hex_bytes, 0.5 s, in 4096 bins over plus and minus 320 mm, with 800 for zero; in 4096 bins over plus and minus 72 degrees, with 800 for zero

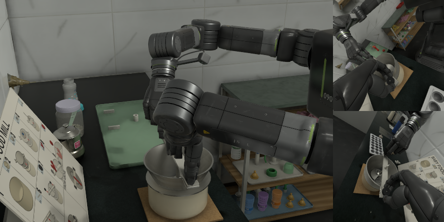R -3 437 845, 0 100 0, -12 0 -99, 16, tips 13 30 124, 25 62 125, 6 60 125, -10 43 56, -22 41 51. L 46 436 655, 0 100 0, -13 0 -99, 17, tips 18 -30 124, 23 -62 125, 6 -61 125, -10 -43 56, -22 -42 51. Base. Camera 589, 0 41 91, 100 1 0

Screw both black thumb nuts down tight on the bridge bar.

7FD7FF801801806883FAD80C8027F97FD7F77FA8048058018008008008008008008037FF800802803882FA47F880D8068067F48078027F6802800800800800800800800800800
